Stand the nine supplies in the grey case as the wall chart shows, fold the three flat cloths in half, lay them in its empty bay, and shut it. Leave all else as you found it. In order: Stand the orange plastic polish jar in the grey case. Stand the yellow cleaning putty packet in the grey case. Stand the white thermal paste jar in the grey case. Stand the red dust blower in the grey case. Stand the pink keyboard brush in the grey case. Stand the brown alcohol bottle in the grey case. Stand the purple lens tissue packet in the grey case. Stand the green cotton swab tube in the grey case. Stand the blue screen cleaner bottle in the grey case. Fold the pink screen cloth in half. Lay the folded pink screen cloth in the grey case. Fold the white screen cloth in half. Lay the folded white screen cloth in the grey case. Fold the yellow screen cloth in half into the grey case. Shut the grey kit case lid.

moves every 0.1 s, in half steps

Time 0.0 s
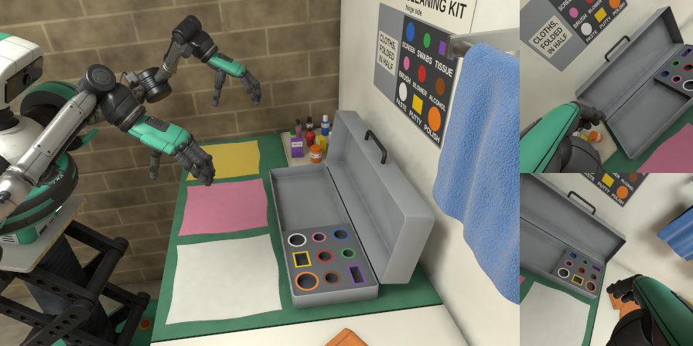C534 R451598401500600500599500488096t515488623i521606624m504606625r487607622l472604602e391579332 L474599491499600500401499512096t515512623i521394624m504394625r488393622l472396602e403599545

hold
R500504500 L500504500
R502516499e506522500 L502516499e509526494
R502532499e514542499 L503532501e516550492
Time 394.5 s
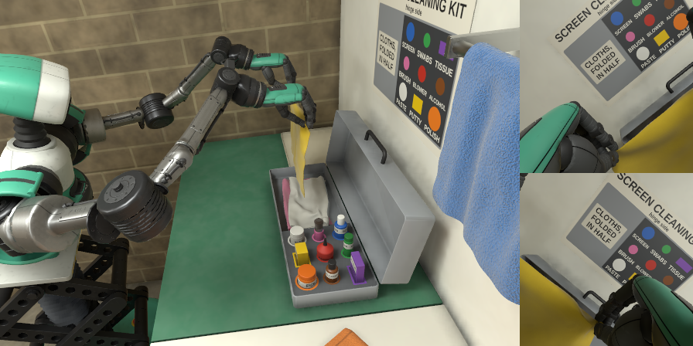C534 R521600452547588506587453517000t517537624i522551625m508548625r487547621l473549609e438593372 L515598503547588500412547503000t516464623i522452625m504456624r488453622l472451610e405616530

R550504480501500497500 L548502479
R551506482501500497500 L550504480
R549504483500500496500t503532485i498482491 L550504480
R549504483 L548504481500500496500
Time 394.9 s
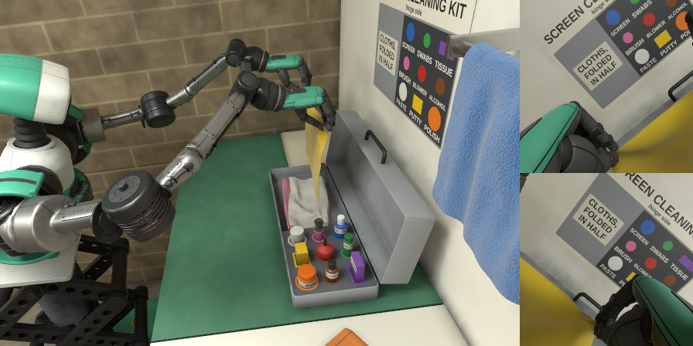C534 R531601448548587506586451516000t517537624i521550625m508548625r487547621l473549609e439594373 L525599499548588500412548503000t516464623i522452625m504456624r488453622l472451610e409611521

R544504485 L543504483
R538502487501500497500 L537502485
R526500490 L528500489
R519500493 L519500493
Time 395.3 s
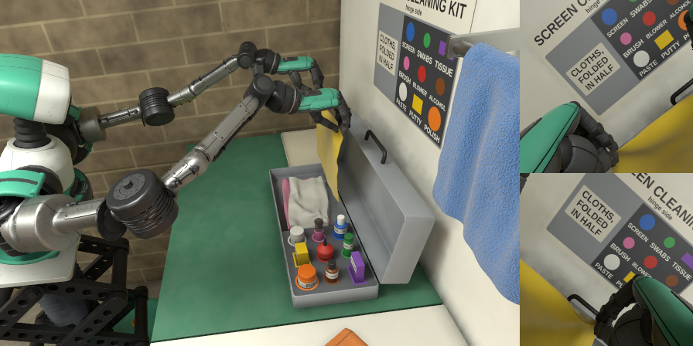C534 R539602445549587506585451516000t517537624i521551625m508548626r487547621l473549609e439595376 L533600496549587500413549503000t516464623i522452625m504456624r488453622l472451610e412605512

R509500496 L510500498
hold
hold
hold
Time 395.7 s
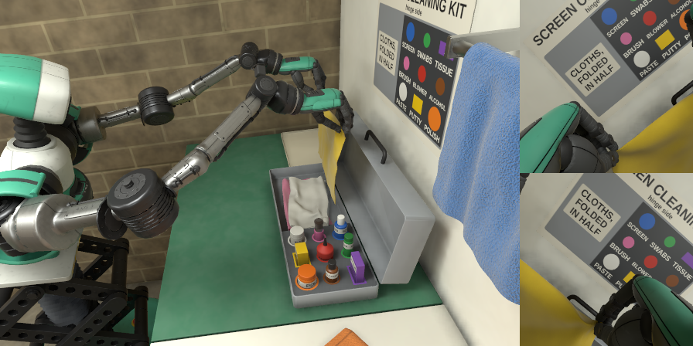C534 R540602445549587506585450516000t517537624i521551625m508548626r487547621l473549609e440595376 L534600496550587500413550503000t516464623i522452625m504456624r488453622l472451610e412604510

hold
hold
hold
hold
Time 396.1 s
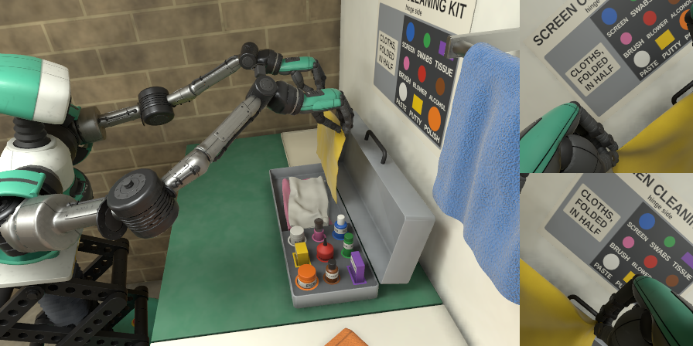C534 R540602445549587506585450516000t517537624i521551625m508548626r487547621l473549609e440595376 L534600496550587500413550503000t516464623i522452625m504456624r488453622l472451610e412604510

hold
hold
hold
hold
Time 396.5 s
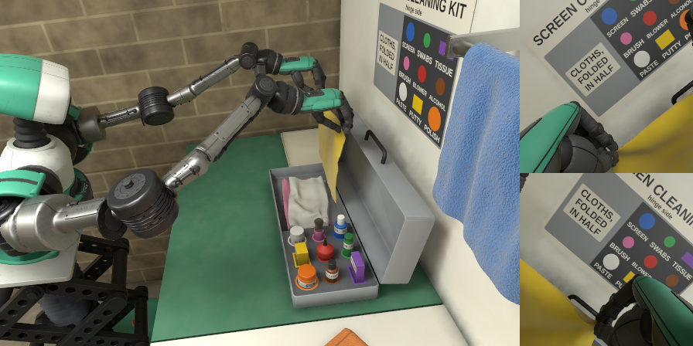C534 R540602445549587506585450516000t517537624i521551625m508548626r487547621l473549609e440595376 L534600496550587500413550503000t516464623i522452625m504456624r488453622l472451610e412604510

hold
hold
L499498498
hold
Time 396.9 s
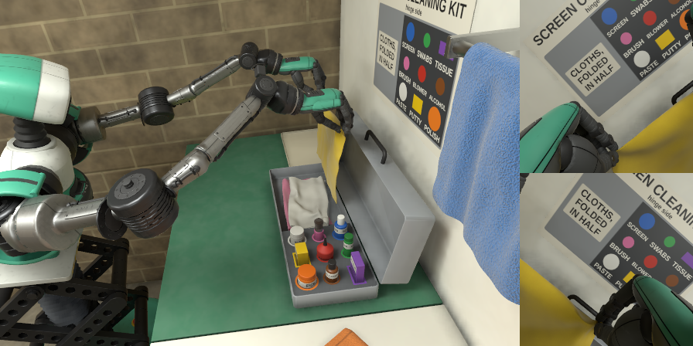C534 R540602445549587506585450516000t517537624i521551625m508548626r487547621l473549609e440595376 L534600496550587500413550503000t516464623i522452625m504456624r488453622l472451610e412604510

hold
hold
hold
hold
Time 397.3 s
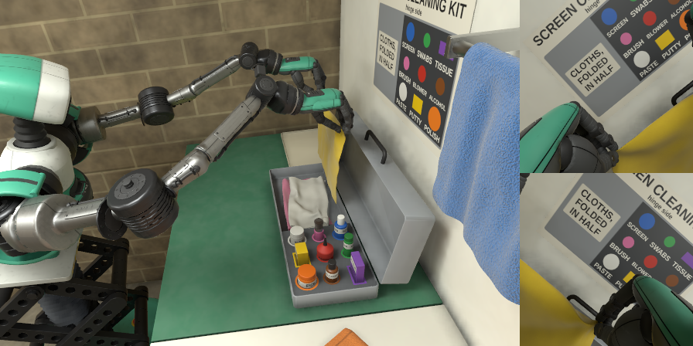C534 R540602445549587506585450516000t517537624i521551625m508548626r487547621l473549609e440595376 L534600496550587500413550503000t516464623i522452625m504456624r488453622l472451610e412604510

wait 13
R500500500
R500504500 L498502501
R498508501 L500508500
R496512501 L501516502
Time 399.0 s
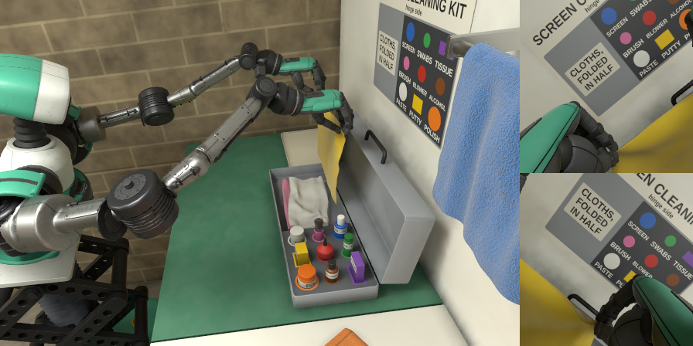C534 R539603445549587506585450516000t517537624i521551625m508548626r487547621l473549609e440596376 L534601496550587500413550503000t516464623i522452625m504456624r488453622l472451610e412605510

R496516501 L500520500500498500500
R494522500 L500524500
R494524500 L500526500
R496526500 L500528500
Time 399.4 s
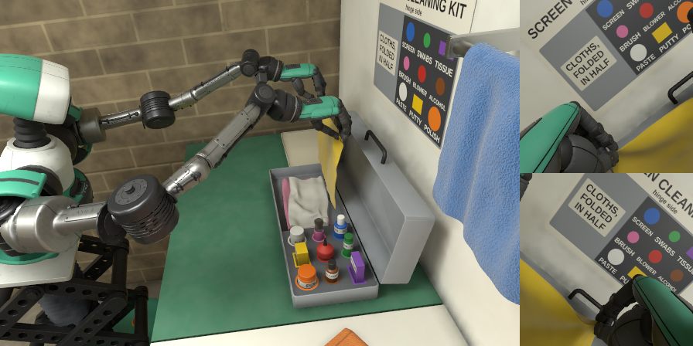C534 R539607445550587506585450516000t517537624i521551625m508548626r487547621l473549609e440597374 L534606496550587501413550502000t516464623i522452625m504456624r488453622l472451610e412608512

R496528501499500503500 L500530500
R494526500 L500530500
R491524499499500503500 L498530501501500502500
R487522499500500504500 L496528500
